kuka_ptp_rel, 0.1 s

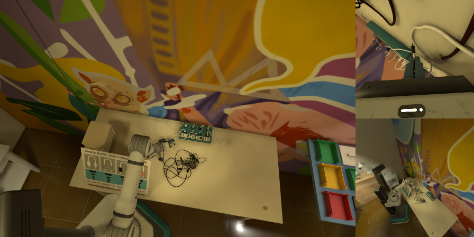R joints -27 62 108 -138 54 120, 674 175 771, 86 -17 -47, -26 66 -70, 2. Torso joints 511. Base. Camera 173 -166 2194, 41 26 -87, 62 -78 6

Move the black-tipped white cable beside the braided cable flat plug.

PTP_REL {A1 -0.01, A2 0.08, A3 -0.07, A4 -0.09, A5 0.04, A6 0.07}
GRIP(11.8)
